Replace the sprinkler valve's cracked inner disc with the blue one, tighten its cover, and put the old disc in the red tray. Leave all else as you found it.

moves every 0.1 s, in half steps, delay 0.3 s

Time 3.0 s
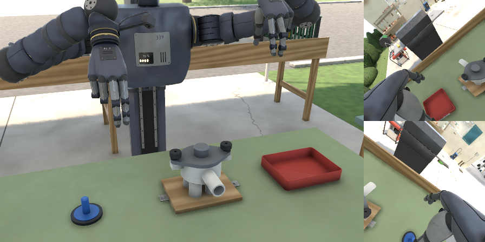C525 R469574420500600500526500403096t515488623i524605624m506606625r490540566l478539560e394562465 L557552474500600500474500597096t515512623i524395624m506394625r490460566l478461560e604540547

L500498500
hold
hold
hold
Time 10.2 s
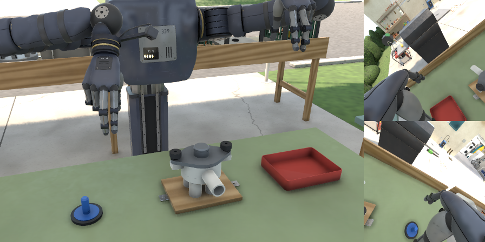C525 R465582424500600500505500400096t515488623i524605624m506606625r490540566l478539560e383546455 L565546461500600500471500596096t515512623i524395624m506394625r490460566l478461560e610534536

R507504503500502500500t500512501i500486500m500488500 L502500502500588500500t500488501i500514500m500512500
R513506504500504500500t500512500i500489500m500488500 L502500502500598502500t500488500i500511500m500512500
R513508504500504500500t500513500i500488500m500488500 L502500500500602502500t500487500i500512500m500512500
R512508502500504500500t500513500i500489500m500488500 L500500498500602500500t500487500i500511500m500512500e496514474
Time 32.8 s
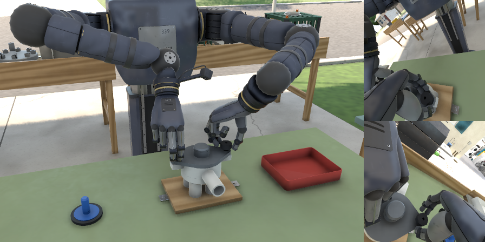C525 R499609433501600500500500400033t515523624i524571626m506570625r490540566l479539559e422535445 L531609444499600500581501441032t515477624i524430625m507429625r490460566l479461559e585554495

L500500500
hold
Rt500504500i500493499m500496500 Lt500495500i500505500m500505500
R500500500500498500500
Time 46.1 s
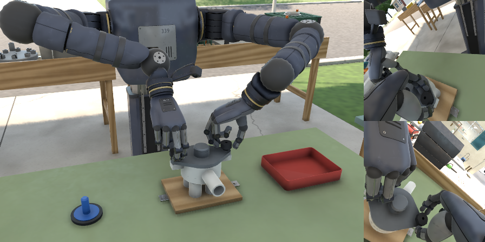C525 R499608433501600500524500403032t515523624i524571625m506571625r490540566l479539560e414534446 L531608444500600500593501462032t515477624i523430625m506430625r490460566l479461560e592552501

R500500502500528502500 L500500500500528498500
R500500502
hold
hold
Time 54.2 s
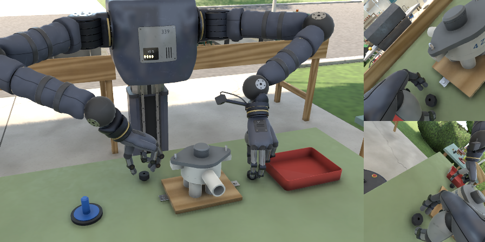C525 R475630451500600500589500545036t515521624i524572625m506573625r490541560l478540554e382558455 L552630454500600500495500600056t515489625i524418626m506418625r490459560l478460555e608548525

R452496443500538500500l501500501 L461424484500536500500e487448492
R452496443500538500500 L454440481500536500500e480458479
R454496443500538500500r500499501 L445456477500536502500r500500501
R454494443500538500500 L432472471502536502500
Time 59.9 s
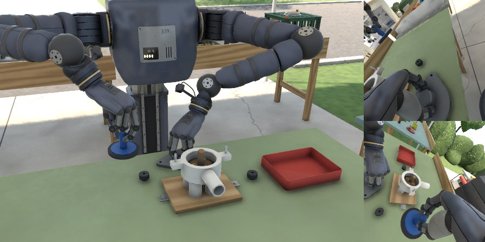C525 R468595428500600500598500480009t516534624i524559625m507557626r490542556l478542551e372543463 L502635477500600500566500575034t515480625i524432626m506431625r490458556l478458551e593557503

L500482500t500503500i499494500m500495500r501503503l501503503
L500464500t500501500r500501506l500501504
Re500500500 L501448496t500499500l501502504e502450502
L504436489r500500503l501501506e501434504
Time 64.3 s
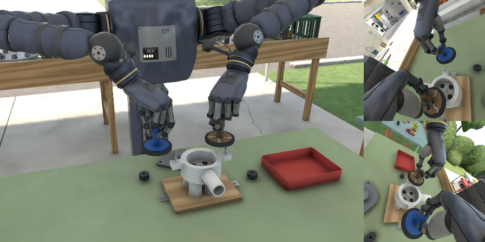C525 R491595433500600500598500480009t514533625i524558625m506557625r490543556l478542551e387538454 L529594443500600500552500585008t515465624i524444626m505441625r490460558l479460553e595522515

R572522517t501521492e570504482 L590542530e537542563
R544532509e545510489 L588544528r499499499l500499499e533552564
R517534503 L588544528e528558562
R500520500 L588544528
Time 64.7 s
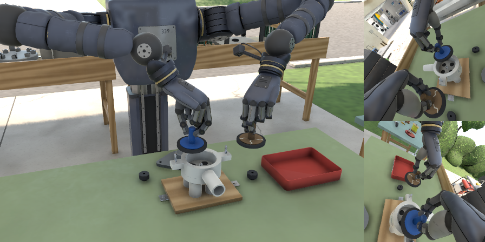C525 R511596438500600500598501480009t515533625i523558625m508557625r490543556l478542551e407535447 L550600449500600500552500585008t515465624i524444626m505441625r490459557l479459552e607529531

R496506501 L585542527
L585542527
L581540527
L564532522
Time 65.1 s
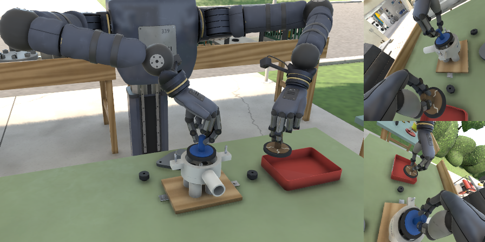C525 R515602438500600500598500480009t515533624i523558625m508557625r490543556l478542551e413538445 L569610456500600500552500585008t515465624i524444626m505441625r490458556l478458551e613541544

L543522513
L521510505
hold
Rt502521492m498487493
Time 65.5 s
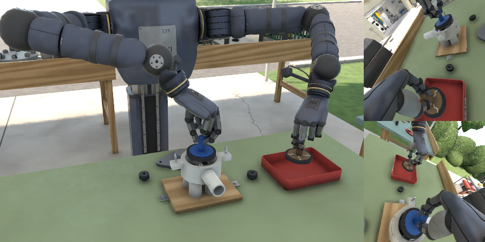C525 R515602439500600500598500480009t515533624i523558625m508557625r490543556l478542551e413538445 L585618461499600500552500585008t515465624i524444626m505441625r490458556l478458551e615547554

hold
hold
hold
R500508500 L498514500
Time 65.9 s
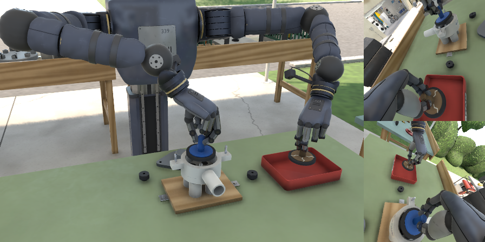C525 R515602439500600500598500480009t515533624i523558625m508557625r490543556l478542551e413538445 L587619461500600500552500585008t515465624i524444626m505441625r490458556l478458551e615548555

R502518498 L498530500
R502526498 L500542502e500504488
R500528500 L500546500e500506486
R498528502 L500538500e498504488
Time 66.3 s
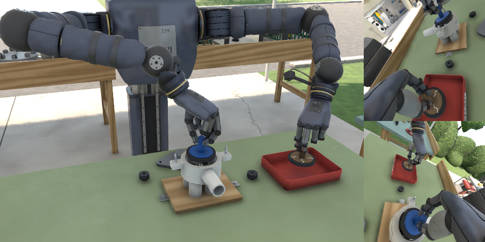C525 R515603439500600500598500480009t515533624i523558625m508557625r490543556l478542551e413538445 L587621461500600500552500585008t515465624i524444626m505441625r490458556l478458551e615548554

R498526502 L500526502
R500522500 L500510500
R500518500t503521493m498486493
R498514500
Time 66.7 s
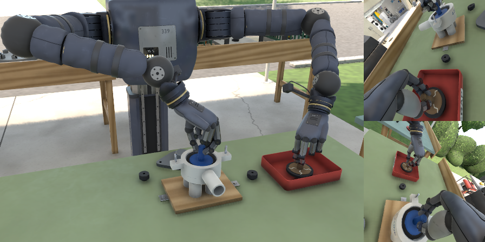C525 R515610438500600500598500480009t515533624i523558625m508557625r490543556l478542551e414541445 L587630461500600500552500585008t515465624i524444626m505441625r490458556l478458551e615549551

hold
hold
hold
hold
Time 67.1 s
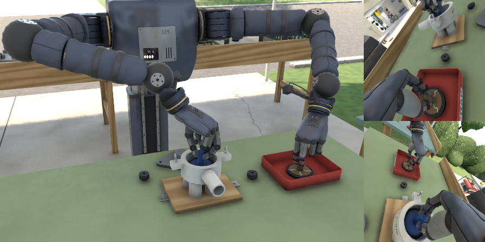C525 R515612439500600500598500480009t515533625i523558625m507557625r490543556l478542551e414544444 L587630461500600500552500585008t515465624i524444626m505441625r490458556l478458551e615550551

hold
hold
L500500498
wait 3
R500502498t501511497i500496499m499493497 Lt501489497i499506498m500506497
Rt500499500i500499500m500499500 Lt500499500i500501500m500501500
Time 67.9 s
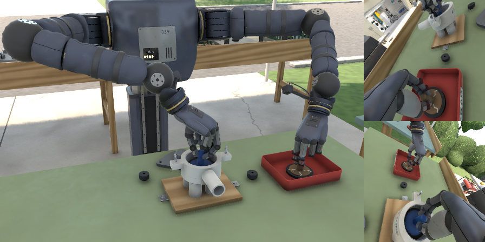C525 R515612439500600500598500480009t515533625i523558625m507557625r490543556l478542551e414544444 L587630461500600500552500585008t515465624i524444626m505441625r490458556l478458551e615550551

Rt500499500i500502500m500502500 Lt500501500i500498500m500499500
Rt500497500i499503500m500503500 Lt500502500i500497500m500497500
Rt500497500i500504500m500504500 Lt500503500i500496500m500496500
R500496500t500493499i500509500m500510500r500499502l500499501 L500496500t500507500i500489500m500492500r500501502l500501501
R500478502t500486499i500516500m500517500r500498506l501497503 L500480500t500515500i499482500m500484500r501503503l501503503
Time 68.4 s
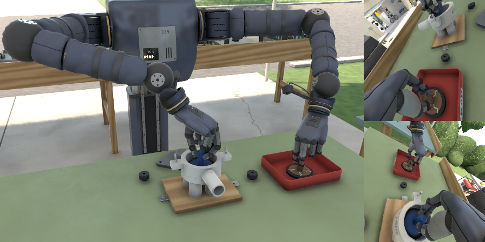C525 R515613438500600500598500480013t515531625i524559625m507558625r490543556l478542551e414544444 L587631461500600500552500585011t515467625i524443626m505440626r490458556l478458551e615550551

R496458503i500515500m500516500r500499504l500499504e490476504 L496464501t500520500i499478500m501480500r500501506l501502505
R485442507500494500500m499510500r500497504l500499503e481466507 L483450505t500515500m501486500l500501503
R467440511500488500500t500497500r500499505l500501504 L464446506500502500500r500500504l500500502
R436464521500476500500l501499504 L435468513500504500500r500500502l500500502
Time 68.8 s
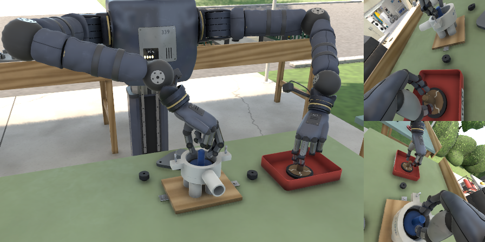C525 R515610438500600500598500480035t515521624i523571625m507571625r490541559l478540553e414543444 L587628461500600500552500585034t515477625i524429626m505428626r490460558l478460553e615549552

R413494528500466500500l501499504 L411494515500506500500r500500502
R410526531500462500500r500500502 L401506516500506500500r500500502e499506480
R419546527502462500500 L399510517500506500500r500500502l501500502
R431566525502462502500 L402512518500506500500r500500502
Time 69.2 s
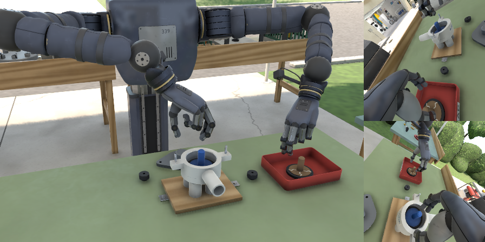C525 R505600442500600500600500494047t515516624i523578625m506577625r490540564l479540558e405538447 L576620463500600500554500584057t515489625i523417626m506417626r490460563l478461556e615547554

R439578522500462502500 L402510518500506500500
R440584520500462500500 L402510518500506502500l500500501
R444582519500464500500e474540514 L402510518500506502500l500500501
R456566515500470500500 L400508518500504500500e485508434
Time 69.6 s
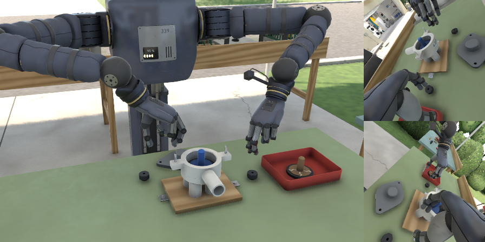C525 R488611448500600500598500522047t515516624i523578625m506577625r490540566l479539559e389548451 L554622467501600500558500581057t515489625i523417626m506417626r490460566l479461558e614547547

R469544509500480500500 L402508518500504500500e478510425
R485522505500490502500 L402510518500506502500
R496508503500496502500 L402510518500506502500
L404508518500506500500
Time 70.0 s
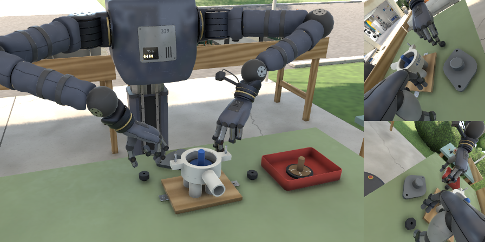C525 R477627452501600500589500545047t515516624i523578625m506577625r490540566l479539559e383557454 L532624471501600500561500579057t515489625i523417626m506417626r490460566l479461559e611548534

L410508517
L429508512500504500500
L453504508
L477502506
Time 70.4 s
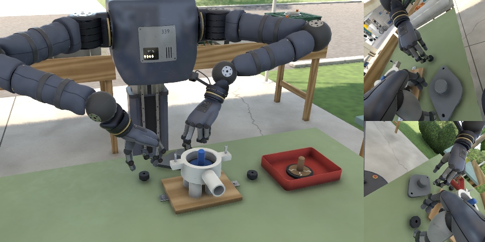C525 R476629452500600500588500548047t515516624i523578625m506577625r490540566l479539559e383559455 L511626475500600500565499576057t515489625i523417626m506417626r490460566l479461559e603554516

hold
hold
hold
L502510500t500497500i501503500m500505500e500500500
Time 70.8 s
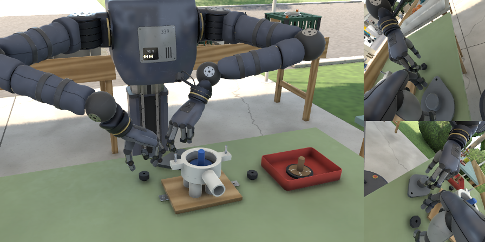C525 R476629452500600500588500548047t515516624i523578625m506577625r490540566l479539559e383559455 L502627477500600501566499575057t515489625i523417626m506417626r490460566l479461559e596559506

L502522500500502500500t500496500i501504500e502508502
L502532500m500505500e500518502
L502534502t500496500i500506500m500506500
L500528502t500496500i500506500m500506500
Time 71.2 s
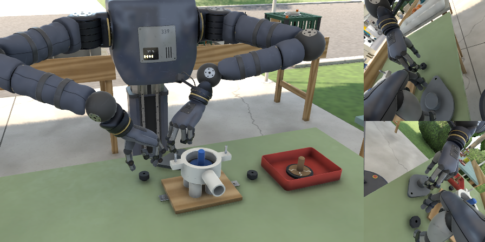C525 R476629452500600500588500548047t515516624i523578625m506577625r490540566l479539559e383559455 L502628477500600500566499575054t515488625i524419626m506419626r490460566l479461559e596559507

L500518500t500496500i500506500m500506500
L500508500t500495500i500507500m500506500
Lt500495500i500507500m500506500
Lt500495499i500507499m500501499
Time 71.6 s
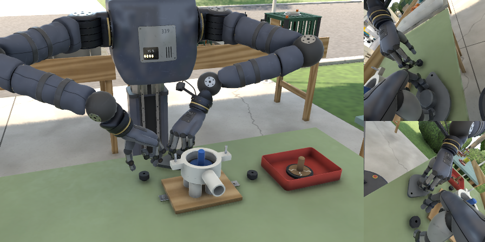C525 R476629452500600500588500548047t515516624i523578625m506577625r490540566l479539559e383558455 L502635477500600501567499574042t515483625i524425626m506427626r490460566l479461559e596563507

Lt500498499i500503499m500501499
Lt501488498i499506499m500505498r500500499l500500499
L500498500t502479495i498510497m500510497r500500497l500500497
L500482500l501500497
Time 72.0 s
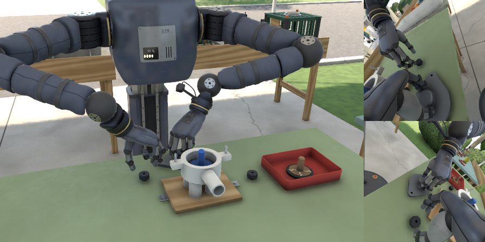C525 R476629452500600500588500548047t515516624i523578625m506577625r490540566l479539559e383558455 L502635477500600500567499574035t515481625i524431626m506430626r490460566l479461559e596564507

L500462498t502480495i498511497m500509497r500500497
R500498500 L503442491m500510497r500500497l501499498
L505428483t501479495i498512497l501499498e506436499
Re502500500 L509418470t502476494i498513497m500512496r500500497l500500498e505426503
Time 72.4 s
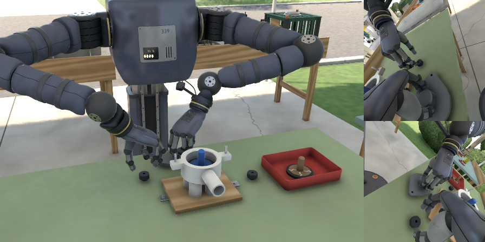C525 R476629452500600500588500548047t515516624i523578625m506577625r490540566l479539559e383558455 L502633477500600501567500574032t515479624i524432625m506432625r490460563l479461557e596563507

L513416457t502474492i498514496m500513495r500500497l500500498e501428506
L516416451t502473492l500500498e502432510
L518418448r500499497l500499498e498436511
L519422442i498514496l500499498
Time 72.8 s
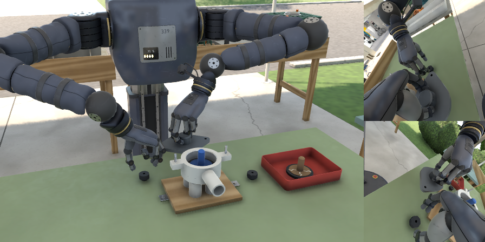C525 R476629452500600500588500548047t515516624i523578625m506577625r490540566l479539559e383558455 L504617472500600500567500574032t515479624i524432626m506432625r490460560l479460554e597551507

L522430436
L524446425
L527468417500498500500r499499499l500499499
L526496421e487504482
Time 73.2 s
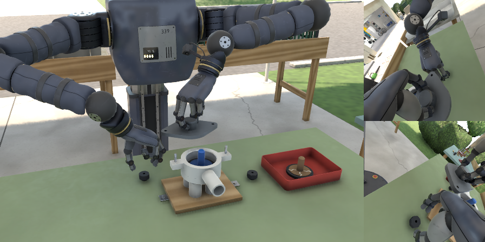C525 R476629452500600500588500548047t515516624i523578625m506577625r490540566l479539559e383558455 L508599459500600500567500574031t515478624i524432626m507432625r490459557l479459552e597537509

L524520433
L514532459m499513495r500498499
L506532485
L502520500498500500500
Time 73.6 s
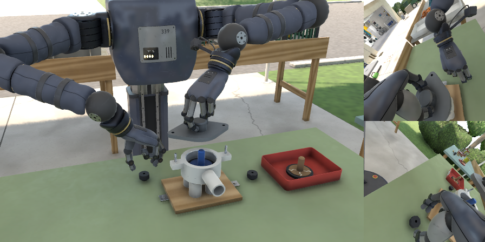C525 R476629452500600500588500548047t515516624i523578625m506577625r490540566l479539559e383558455 L514595442500600501566499575031t515478624i524432626m507432625r490458556l478458551e595535507

hold
hold
hold
L498506498
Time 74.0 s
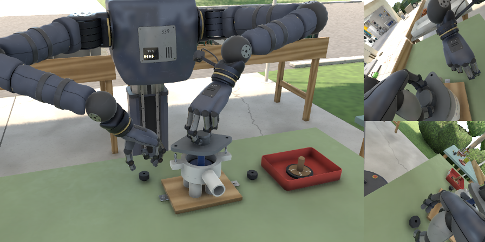C525 R476629452500600500588500548047t515516624i523578625m506577625r490540566l479539559e383558455 L515600438500600500566500575031t515478624i524432626m506432625r490457556l478458551e594539505

L498516498
L498522500
L500522500
L500520500
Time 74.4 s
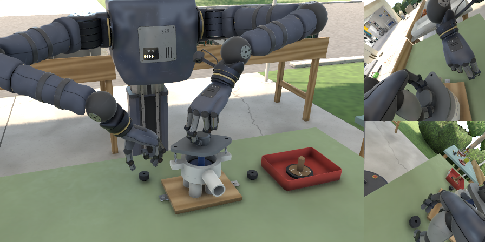C525 R476629452500600500588500548047t515516624i523578625m506577625r490540566l479539559e383558455 L515601438500600500566500575031t515478624i524432626m506432625r490457556l478458551e594540505

L500520502
L498520502
L498518500e497502496
L500510500
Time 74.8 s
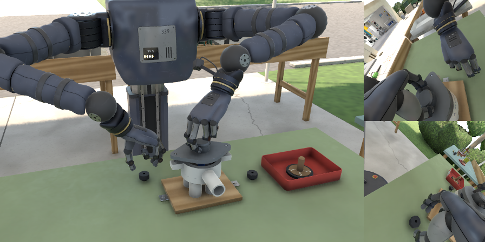C525 R476629452500600500588500548047t515516624i523578625m506577625r490540566l479539559e383558455 L515606438500600500566500575031t515478624i524432626m506432625r490457556l478458551e593542504

hold
hold
Lt501486497i499507498m500507498
Lt499500500i500501500m500501500
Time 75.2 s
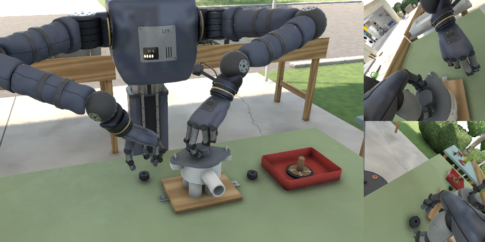C525 R476629452500600500588500548047t515516624i523578625m506577625r490540566l479539559e383558455 L514609438500600500566500575031t515478624i524432626m506432625r490457556l478458551e593543503

L500500500t500502500i500498500m500499500
Lt500502500i500497500m500497500
Lt500503500i500496500m500496500
L500498500t500506500i500491500m500491500r500501502l500501501
L500482500t500505500i499493500m500493500r500504504l501502505
L502462502500498500500t500502500r500501505l500501504
L513446506500494500500t500499500r500501503l501502504
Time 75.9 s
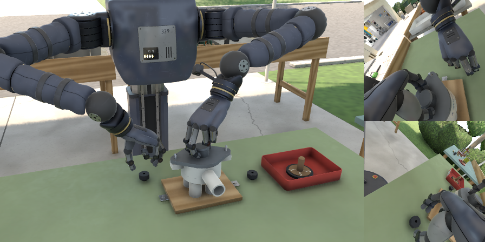C525 R476629452500600500588500548047t515516624i523578625m506577625r490540566l479539559e383558455 L514609438500600500566500575039t515482624i525428626m506428625r490457556l478458551e593543503

L531442513500488500500r500499505l500501504
L559462525500478500500l501501504e535478551
L581488535500470500500e546486569
L589506538500466500500r500500502
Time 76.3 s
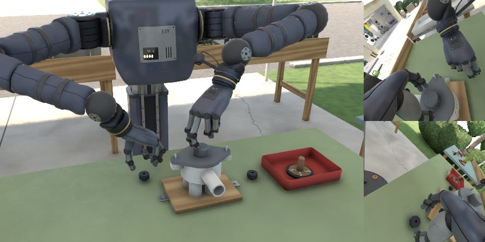C525 R476629452500600500588500548047t515516624i523578625m506577625r490540566l479539559e383558455 L516600439500600500564500577048t515485624i524422626m506422625r490459561l478460555e594540505

L583514535500464500500l500500501
L570530529502464500500
L559548525502464500500r500501501
L546568519500466500500
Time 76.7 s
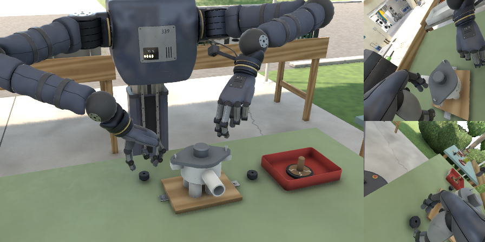C525 R476629452500600500588500548047t515516624i523578625m506577625r490540566l479539559e383558455 L534598446500600500544501590047t515485624i524422626m506422625r490459565l479461559e603537519

L537582516500466498500e508536509
L531588513502466498500e501536496
L526586512500466500500
L520570509500474500500
